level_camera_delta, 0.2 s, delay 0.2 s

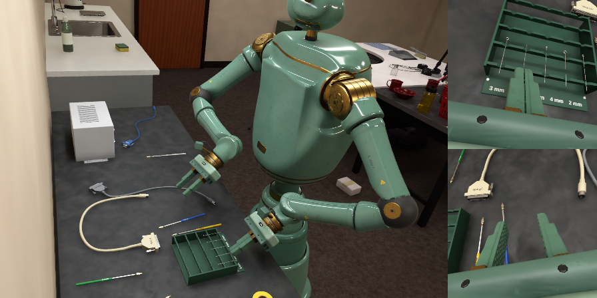R -52 724 1001, -67 60 -44, -53 3 85, 40. L 122 776 793, -74 59 -32, -39 1 92, 0. Camera 816, 6 49 87, 99 -11 0

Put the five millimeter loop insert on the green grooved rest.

R500500500500500500500 L500502501501500499513
